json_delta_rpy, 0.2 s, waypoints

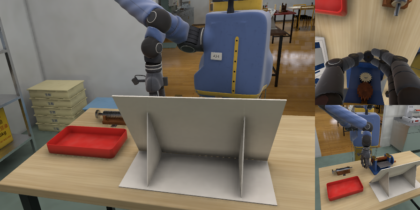R 764 -129 70, 0 0 -100, -97 -26 0, 19, tips 0 -22 176, 15 19 177, -15 21 177. Camera 1589 312 492, -82 -43 -38, -44 89 -7

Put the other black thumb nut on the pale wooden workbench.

{"arm": {"position": {"x": -0.6, "y": -0.7, "z": -28.1}, "rotation": {"roll": 0.1, "pitch": 0.0, "yaw": -2.6}, "grip": 0.03, "thumb": {"thumb_x": 0.0, "thumb_y": 22.0, "thumb_z": -9.0}, "index": {"index_x": 0.0, "index_y": -15.0, "index_z": -6.0}, "middle": {"middle_x": 0.0, "middle_y": -18.4, "middle_z": -7.1}}}
